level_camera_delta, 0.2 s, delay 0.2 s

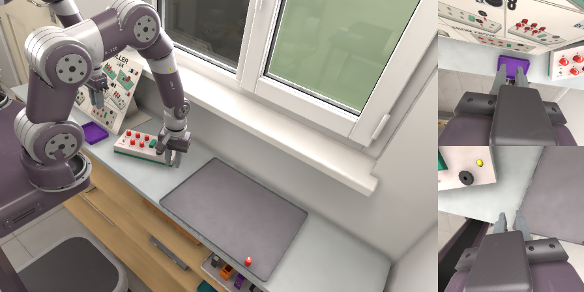R -65 670 715, -1 100 1, 99 1 -16, 22. L -392 646 980, 0 100 0, 79 0 -61, 22. Base. Camera 1507, 8 63 77, 99 -13 0

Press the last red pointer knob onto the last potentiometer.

R579502409499498499500 L500500500 B500500500
